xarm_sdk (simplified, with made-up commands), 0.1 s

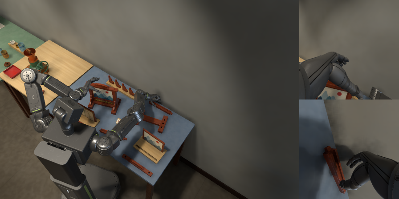R 693 -348 849, -16 -66 -73, 97 -23 0, 45, tips 13 10 105, 20 68 105, 5 69 105, -9 34 55, -18 33 50. L 440 2 1208, 56 -68 -47, -83 -50 -26, 81, tips 13 10 103, 18 -89 104, 3 -89 105, -11 -90 102, -24 -88 86. Base. Camera -470 -631 2523, 57 17 -81, 34 -94 4
right.set_servo_cartesian([692.8, -348.1, 848.5, -179.9, 43.1, 76.5])
right.set_gripper_position(475)
right.move_thumb(12.7, 10.5, 104.6)
right.move_index(19.6, 67.7, 105.2)
right.move_middle(5.3, 68.6, 105.1)
right.move_ring(-8.6, 33.6, 55.3)
right.move_little(-17.9, 32.7, 50.0)
left.set_servo_cartesian([440.0, 2.5, 1208.4, -150.7, -57.7, -84.2])
left.set_gripper_position(850)
left.move_thumb(12.7, 10.3, 103.3)
left.move_index(17.7, -89.0, 104.3)
left.move_middle(3.3, -89.5, 105.3)
left.move_ring(-10.5, -90.1, 102.1)
left.move_little(-23.6, -87.9, 85.7)
base.move(0.0, 0.0, 0.0)

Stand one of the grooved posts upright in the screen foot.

right.set_servo_cartesian([693.3, -349.6, 834.3, -179.9, 43.1, 76.5])
right.set_gripper_position(480)
right.move_thumb(12.8, 10.2, 104.6)
right.move_index(19.5, 67.9, 105.2)
right.move_middle(5.3, 68.7, 105.2)
right.move_ring(-8.7, 33.7, 55.3)
right.move_little(-18.0, 32.4, 50.3)
left.set_servo_cartesian([440.3, 2.6, 1208.3, -150.5, -57.6, -84.4])
base.move(-0.2, 0.0, 0.0)
